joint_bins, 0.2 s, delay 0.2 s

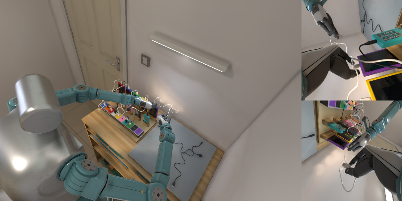R joints 51 53 -45 93 91 -22 -107, 655 -255 1039, 96 0 -28, 0 100 -1, 3, tips 16 34 125, 16 58 125, 7 45 63. L joints 81 2 -90 52 20 -9 -6, 711 -96 996, 89 -9 -45, 1 98 -17, 12, tips 17 -27 124, 15 -64 125, 6 -43 71. Torso joints 318. Base. Camera 26 -521 1843, 58 39 -71, 63 -77 9

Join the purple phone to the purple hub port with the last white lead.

128 128 128 128 127 128 129 0 128 128 128 128 128 128 128 128 128 137 125 113 127 144 128 126 25 128 128 128 128 128 128 128 128 129 128 128 128 128
